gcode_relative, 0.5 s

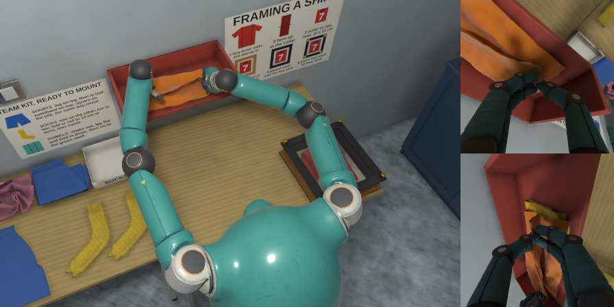R 690 -79 403, 76 2 -65, -65 0 -76, 0, tips 0 -4 145, 12 6 147, -12 5 147. L 707 157 392, 43 -1 -90, -47 85 -23, 0, tips 0 5 143, 12 -7 145, -12 -6 145. Base. Camera -374 307 1491, 53 -25 -81, -41 -91 1

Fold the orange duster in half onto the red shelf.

T1 G91 G1 X-0.8 Y-1.8 Z-0.7
T1 M100 (thumb) 0.0 7.3 -6.0
T1 M100 (index) 0.0 -7.2 -4.7
T1 M100 (middle) 0.0 -6.4 -4.3
T2 G91 G1 X-0.8 Y1.1 Z-1.4
